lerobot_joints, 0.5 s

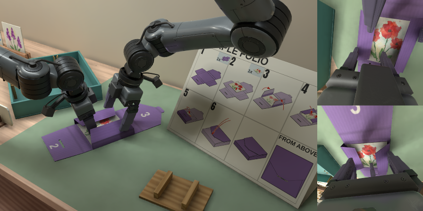R joints 22 40 -74 106 -52 -36 -16, 229 -78 830, -8 34 -94, -63 -75 -21, 94. L joints 10 19 -97 97 51 -76 4, 204 6 807, 33 2 -94, -63 -74 -24, 63. Torso joints 580. Base. Camera -506 -443 1393, 80 25 -54, 31 -95 0
{"right_j1.pos": 21.8, "right_j2.pos": 40.1, "right_j3.pos": -73.6, "right_j4.pos": 106.1, "right_j5.pos": -51.5, "right_j6.pos": -36.1, "right_j7.pos": -16.0, "right_grip.pos": 100, "left_j1.pos": 10.2, "left_j2.pos": 18.8, "left_j3.pos": -96.6, "left_j4.pos": 97.4, "left_j5.pos": 50.9, "left_j6.pos": -75.5, "left_j7.pos": 4.2, "left_grip.pos": 67, "t1.pos": 580.0, "forward.pos": 0.0, "left.pos": 0.0, "turn_left.pos": 0.0}

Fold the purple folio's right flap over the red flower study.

{"right_j1.pos": 24.5, "right_j2.pos": 35.1, "right_j3.pos": -73.7, "right_j4.pos": 101.3, "right_j5.pos": -60.9, "right_j6.pos": -37.1, "right_j7.pos": -9.1, "right_grip.pos": 100, "left_j1.pos": 9.4, "left_j2.pos": 18.4, "left_j3.pos": -96.2, "left_j4.pos": 95.9, "left_j5.pos": 50.0, "left_j6.pos": -74.4, "left_j7.pos": 4.4, "left_grip.pos": 68, "t1.pos": 579.0, "forward.pos": 0.0, "left.pos": 0.1, "turn_left.pos": 0.0}
